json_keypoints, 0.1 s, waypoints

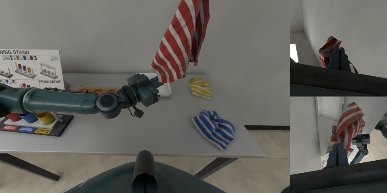R 455 -127 506, 31 35 -89, -83 -35 -43, 3. L 436 -71 266, 55 -83 10, 83 55 1, 2. Base. Head 0 43. Camera 112 0 478, 73 0 -68, 0 -100 0
{"right": {"points": [417.6, -168.6, 612.1, 464.1, -123.2, 510.7, 445.2, -131.2, 501.0]}, "left": {"points": [370.0, 29.1, 254.6, 444.8, -64.6, 266.6, 426.7, -76.6, 266.4]}, "base": [0.0, 0.0, 0.000], "head": [-0.001, 0.750]}

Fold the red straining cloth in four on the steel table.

{"right": {"points": [420.9, -201.1, 581.4, 463.3, -141.2, 485.7, 441.8, -147.9, 475.2]}, "left": {"points": [375.1, 48.8, 297.6, 446.2, -48.3, 292.0, 429.1, -58.7, 291.8]}, "base": [0.1, 0.3, 0.000], "head": [0.003, 0.750]}
